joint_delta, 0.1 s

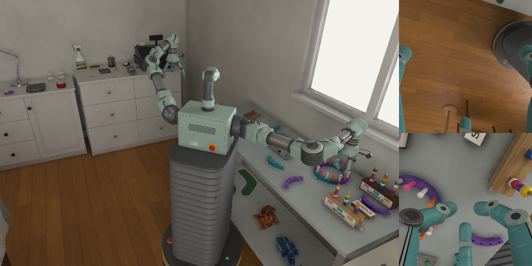R joints 85 123 -73 87 -136 131 -33, 71 -720 173, -1 0 -100, -64 77 0, 27, tips 0 -21 147, 18 11 147, -19 10 147. L joints 141 41 -128 60 -111 138 -131, 498 414 399, 0 0 -100, 0 -100 0, 142, tips 0 82 147, 71 -41 147, -71 -41 147. Torso joints 317. Base. Camera -1323 -428 1044, 82 29 -49, 34 -94 2

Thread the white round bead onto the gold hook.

R539433475524484504603499t500500500i499499500m501500500 L500501501501500499501500 B500500500
